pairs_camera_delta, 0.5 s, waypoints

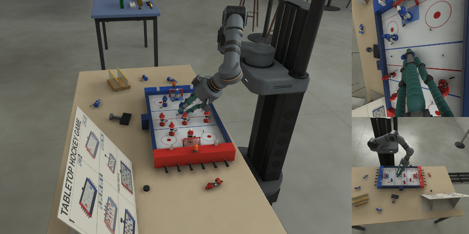R 37 -37 1279, -56 43 71, 69 -24 69, 30. Base. Camera 739, 1 -83 -55

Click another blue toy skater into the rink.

rotation rx=+0.5 ry=+0.3 rz=-0.1 grip=-7 | base forward=+0 left=+0 turn_left=+0.0
